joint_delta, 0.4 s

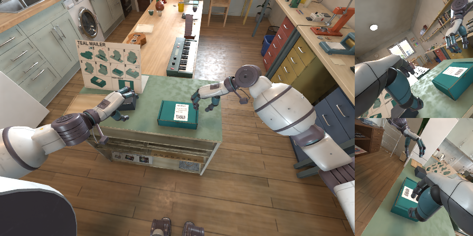R joints 52 38 -45 106 82 -70 -39, 602 -51 952, 1 13 -99, 9 99 13, 32, tips 21 32 153, 30 84 154, 6 84 154. L joints -13 71 -3 136 -10 -27 71, 524 288 995, 55 -18 -82, -77 27 -57, 86, tips 21 -5 153, 30 -111 155, 5 -111 154. Torso joints 537. Base. Head 8 55. Camera 140 10 1504, 57 8 -82, 14 -99 0

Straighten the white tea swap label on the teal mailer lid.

R496509508504508502499513t500492500i500508500m500508500 L500500500500500500500501t500500500i500500500m500500500 B500500500 E500499
